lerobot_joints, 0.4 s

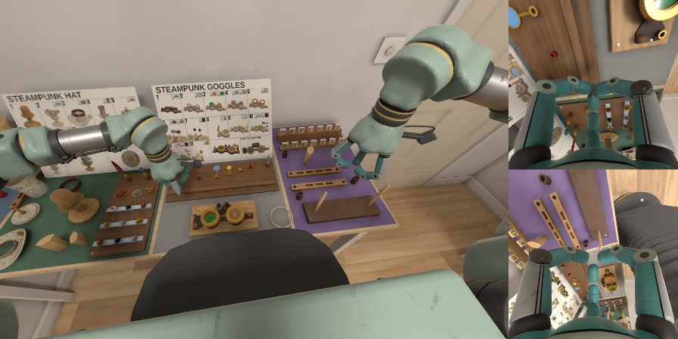R joints 96 65 -78 133 -120 126 74, 344 -290 1035, 0 0 -100, -67 75 0, 16, tips 0 -16 132, 14 8 132, -14 8 133. L joints 86 42 -96 112 -128 99 -120, 457 188 883, 1 0 -100, -94 -33 -1, 6, tips 0 11 132, 10 -5 133, -9 -5 133. Torso joints 362. Base. Head -8 52. Camera 100 -11 1390, 61 -9 -79, -14 -99 0
{"right_j1.pos": 96.4, "right_j2.pos": 65.1, "right_j3.pos": -77.9, "right_j4.pos": 133.4, "right_j5.pos": -119.9, "right_j6.pos": 125.5, "right_j7.pos": 73.9, "right_grip.pos": 11, "right_thumb_x.pos": 0.0, "right_thumb_y.pos": -15.7, "right_thumb_z.pos": 132.1, "right_index_x.pos": 13.6, "right_index_y.pos": 7.8, "right_index_z.pos": 132.3, "right_middle_x.pos": -13.9, "right_middle_y.pos": 7.8, "right_middle_z.pos": 132.7, "left_j1.pos": 85.6, "left_j2.pos": 41.6, "left_j3.pos": -96.3, "left_j4.pos": 111.6, "left_j5.pos": -127.7, "left_j6.pos": 99.5, "left_j7.pos": -120.3, "left_grip.pos": 4, "left_thumb_x.pos": 0.0, "left_thumb_y.pos": 10.9, "left_thumb_z.pos": 132.2, "left_index_x.pos": 10.2, "left_index_y.pos": -5.3, "left_index_z.pos": 132.7, "left_middle_x.pos": -9.1, "left_middle_y.pos": -5.2, "left_middle_z.pos": 132.7, "t1.pos": 362.2, "forward.pos": 0.0, "left.pos": 0.0, "turn_left.pos": 0.0, "pan.pos": -8.0, "tilt.pos": 52.0}

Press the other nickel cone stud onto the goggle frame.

{"right_j1.pos": 96.4, "right_j2.pos": 65.0, "right_j3.pos": -78.0, "right_j4.pos": 133.3, "right_j5.pos": -119.9, "right_j6.pos": 125.5, "right_j7.pos": 73.9, "right_grip.pos": 11, "right_thumb_x.pos": 0.0, "right_thumb_y.pos": -15.8, "right_thumb_z.pos": 132.2, "right_index_x.pos": 13.9, "right_index_y.pos": 7.6, "right_index_z.pos": 132.2, "right_middle_x.pos": -14.1, "right_middle_y.pos": 7.8, "right_middle_z.pos": 132.6, "left_j1.pos": 81.0, "left_j2.pos": 39.6, "left_j3.pos": -94.7, "left_j4.pos": 132.6, "left_j5.pos": -135.8, "left_j6.pos": 105.2, "left_j7.pos": -89.1, "left_grip.pos": 0, "left_thumb_x.pos": 0.0, "left_thumb_y.pos": 4.9, "left_thumb_z.pos": 128.2, "left_index_x.pos": 0.2, "left_index_y.pos": -1.2, "left_index_z.pos": 124.7, "left_middle_x.pos": -0.1, "left_middle_y.pos": 0.8, "left_middle_z.pos": 125.7, "t1.pos": 362.1, "forward.pos": 0.0, "left.pos": 0.1, "turn_left.pos": 0.0, "pan.pos": -8.0, "tilt.pos": 52.0}
